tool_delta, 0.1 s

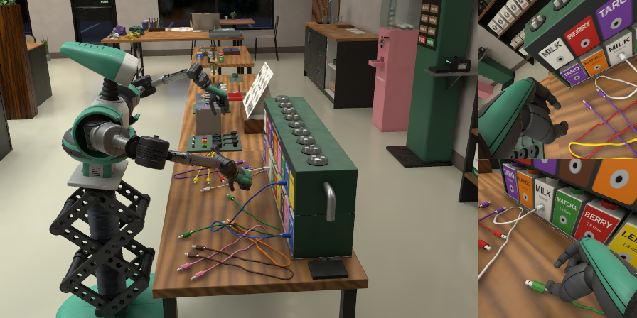R -18 814 1809, -18 89 43, 89 -4 46, 14, tips 15 27 124, 15 67 125, 6 44 74, -10 40 66, -21 40 59. L -99 613 2215, 0 100 -1, -98 0 -22, 13, tips 15 -27 124, 15 -67 126, 6 -43 74, -10 -41 66, -22 -40 59. Base. Camera 875, -1 36 93, 100 2 0

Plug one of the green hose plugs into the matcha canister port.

R503486530501499497499t500499500i500500500m500499499r500500499l500500500 L500500500500500500501t500500500i500500500m500500500r500500500l500500500 B500500500
